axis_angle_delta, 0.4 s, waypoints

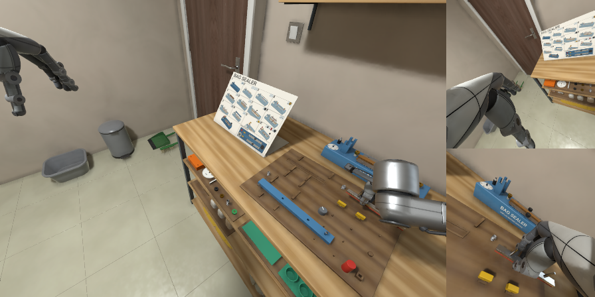R 506 -458 55, 1 -3 -100, 61 -79 3, 9, tips 16 35 134, 26 59 135, 6 60 135, -11 46 60. L 473 399 414, 0 0 -100, -100 0 0, 104, tips 9 10 133, 25 -112 135, 6 -113 135, -11 -113 131. Base. Camera 138 5 569, 76 5 -65, 6 -100 0

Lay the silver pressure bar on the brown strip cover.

right position: 1.5 -1.1 1.0; gripper: 0.0; thumb: 0.3 2.3 -0.9; index: -0.3 -1.1 -0.4; middle: 0.0 -1.0 -0.5; ring: 0.0 0.0 0.0
left position: 0.0 0.0 0.0
base: 0.0 0.0 0.0
